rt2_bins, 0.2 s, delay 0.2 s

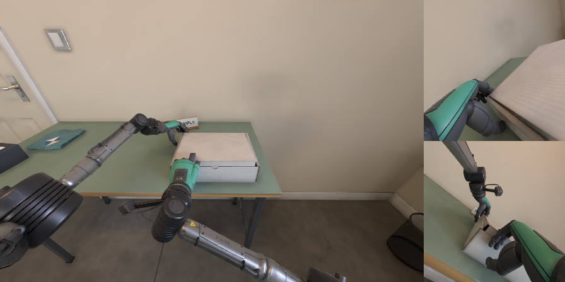R 544 92 67, 61 -2 -79, 79 0 61, 21, tips 13 22 124, 21 57 126, 4 59 126, -13 112 120, -27 69 109. L 779 140 54, 19 -34 -92, -83 45 -34, 53, tips 15 -12 125, 21 -79 125, 4 -81 126, -13 -82 121, -28 -84 109. Base. Head 0 22. Camera 185 0 443, 83 0 -56, 0 -100 0

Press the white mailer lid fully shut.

0 128 129 126 128 128 128 200 128 128 128 128 128 128 128 128 128 127 127 129 128 128 128 128 128 128 128 128 128 111 128 128 128 128 127 128 128 128 128 128 128 128 128 128 128 128 128 128 128 128
